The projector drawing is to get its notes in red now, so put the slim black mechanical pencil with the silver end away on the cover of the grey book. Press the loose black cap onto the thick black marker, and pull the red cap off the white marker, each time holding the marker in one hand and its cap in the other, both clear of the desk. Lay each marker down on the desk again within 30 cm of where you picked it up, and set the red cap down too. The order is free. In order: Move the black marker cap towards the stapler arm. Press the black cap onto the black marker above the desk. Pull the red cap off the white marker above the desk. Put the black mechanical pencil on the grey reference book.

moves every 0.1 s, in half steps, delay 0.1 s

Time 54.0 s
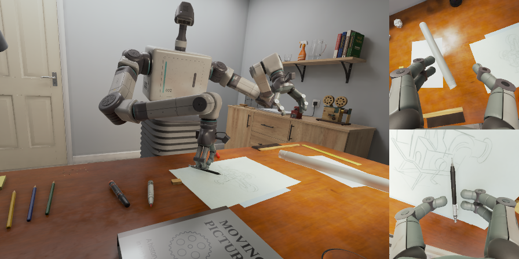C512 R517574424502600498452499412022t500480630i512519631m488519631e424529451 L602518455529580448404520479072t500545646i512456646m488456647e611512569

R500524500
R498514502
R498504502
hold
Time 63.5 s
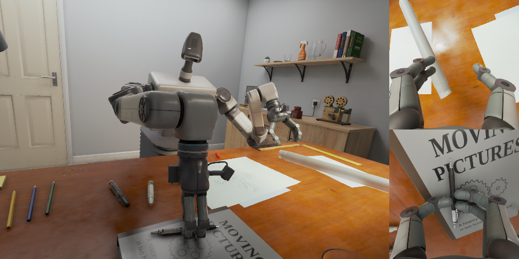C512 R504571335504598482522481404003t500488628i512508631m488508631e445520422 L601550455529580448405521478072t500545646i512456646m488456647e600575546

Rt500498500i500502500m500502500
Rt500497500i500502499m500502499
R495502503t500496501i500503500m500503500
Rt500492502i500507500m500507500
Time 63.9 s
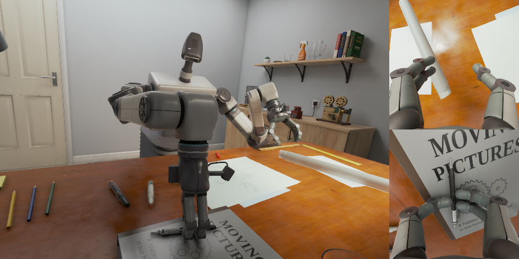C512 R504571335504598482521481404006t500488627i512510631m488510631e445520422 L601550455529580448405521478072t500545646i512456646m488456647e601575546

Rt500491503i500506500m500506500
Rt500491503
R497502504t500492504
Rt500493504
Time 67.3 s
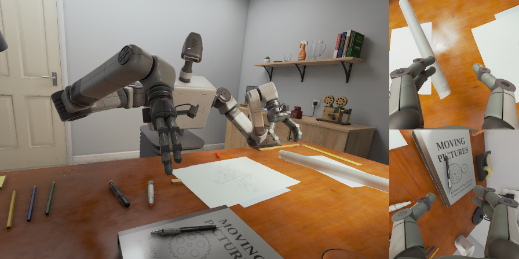C512 R491541350524578442514438423072t500455645i512544646m488544647e396524426 L601550455529580448405521478072t500545646i512456646m488456647e601575546

done
